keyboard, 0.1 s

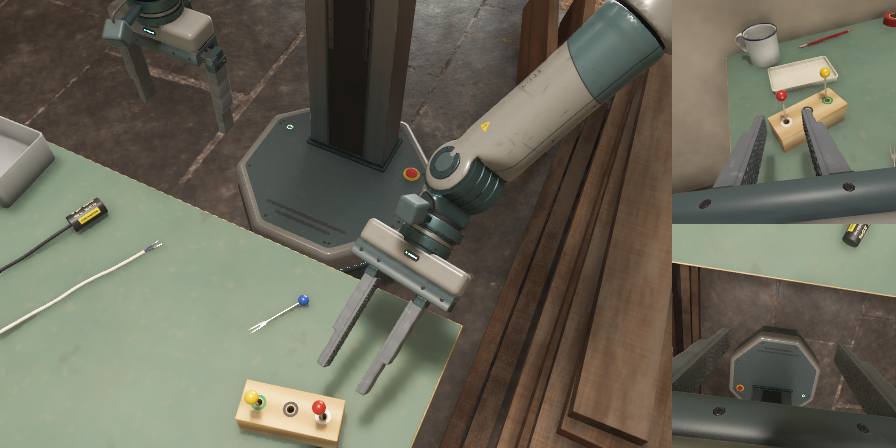R -219 638 639, 0 100 0, -89 0 45, 128. L 15 671 251, -51 52 -69, -80 0 60, 44. Camera 772, 0 83 56, 100 0 0

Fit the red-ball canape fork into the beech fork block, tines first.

L> d6 r9 w8
